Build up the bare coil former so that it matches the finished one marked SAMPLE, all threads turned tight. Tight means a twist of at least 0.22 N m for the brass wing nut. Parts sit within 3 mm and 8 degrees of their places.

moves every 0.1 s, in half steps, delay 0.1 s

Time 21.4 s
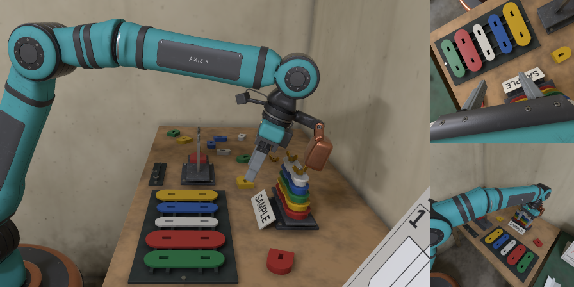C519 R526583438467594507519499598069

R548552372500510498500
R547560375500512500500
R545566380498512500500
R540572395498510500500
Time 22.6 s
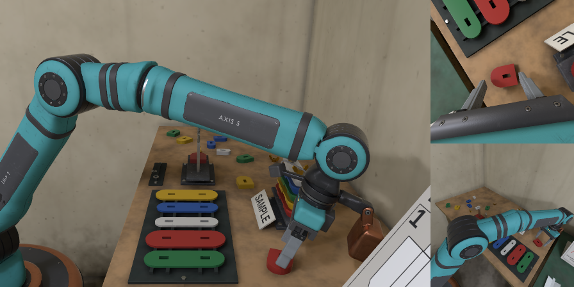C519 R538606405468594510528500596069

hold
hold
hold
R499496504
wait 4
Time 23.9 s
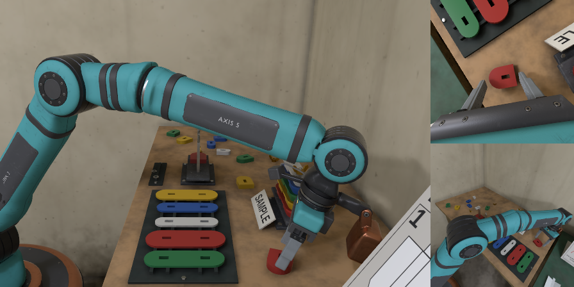C519 R538608406468594510528500596069

R499524502
R499516502
hold
hold
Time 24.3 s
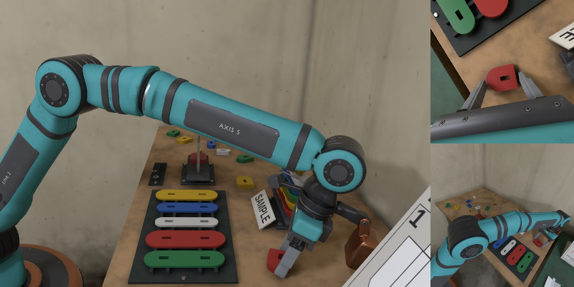C519 R538613406468594510528500596069

R498498501500500500479
hold
hold
hold
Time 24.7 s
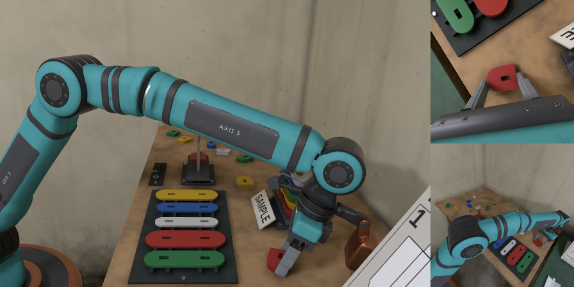C519 R538613406468594510528500596059

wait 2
R499484502
R497466503
R493434512
R485408527500498500500
R473396553500494500500
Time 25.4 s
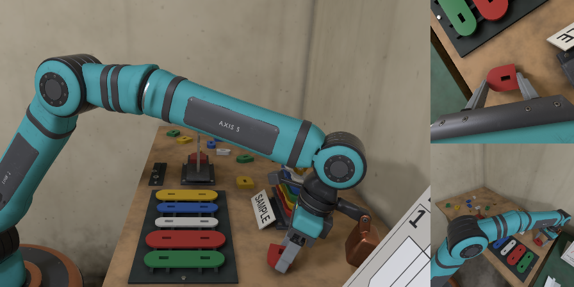C519 R538607407468594510528500596059

R461396577500490500500
R452404600500488500500
R445416611500486500500
R441426618500486500500
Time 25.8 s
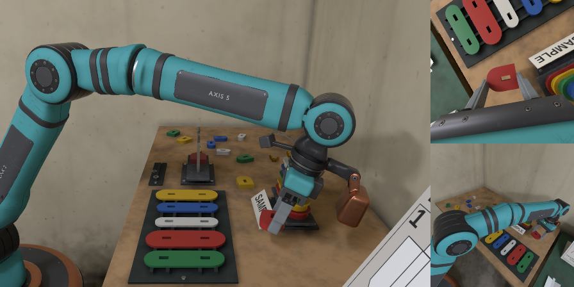C519 R532592419468594508523500597059

R440434623500486500500
R438442626500488500500
R436448626500488500500
R437452629500488500500
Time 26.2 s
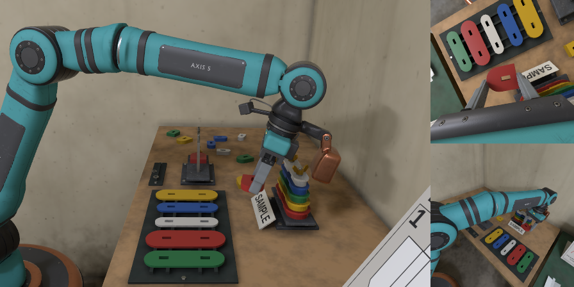C519 R524583435467594505516500599059

R435456630500486500500
R435460630502486502500
R432464631502486502500
R434468631502488500500
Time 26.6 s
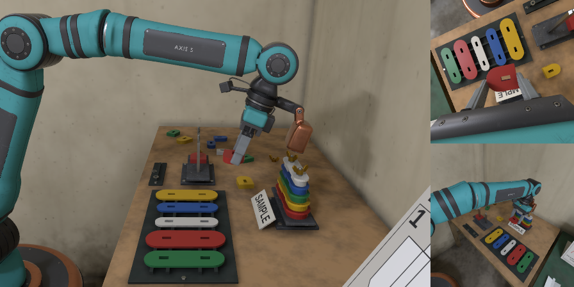C519 R513575458467594502508500600059

R433472634502488500500
R433476635502488500500
R433484633500488500500
R436492626500488500500
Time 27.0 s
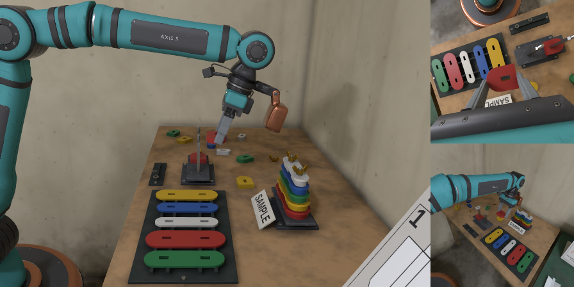C519 R504572477467594500502500600059

R442502613500490500500
R455514585
R471522557502496500500
R484522529
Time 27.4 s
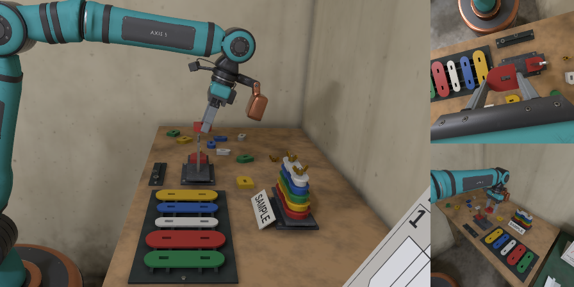C519 R495572496467594498496501600059

R491516513
R496508504
hold
hold
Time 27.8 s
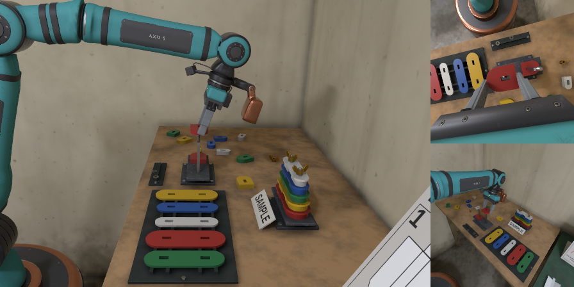C519 R493575499467594498495500600059

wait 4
R496498496
hold
hold
hold
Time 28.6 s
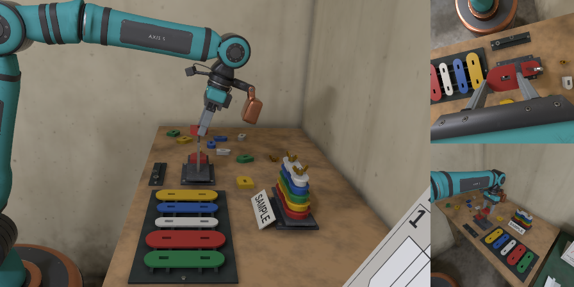C519 R493576499467594498495500600059

hold
R498504498
R498512498
R498518498
R498522498
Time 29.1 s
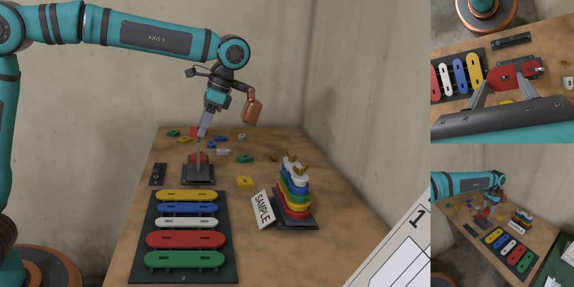C519 R493577499467594498495500600059

R498530498
R498538500
R498548500
R498558500
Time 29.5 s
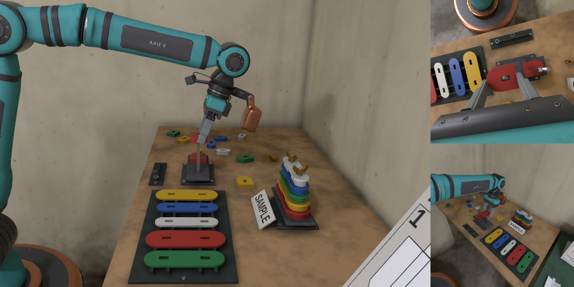C519 R493582499466594498495500600059

R498576498
R498592498
R498590498
R498584498
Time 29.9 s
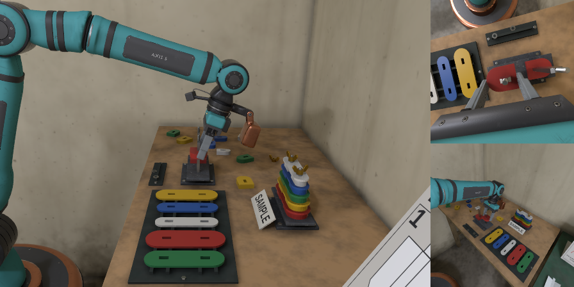C519 R493596499466594498495500600059

R498564498
R498542498
R498522498
hold
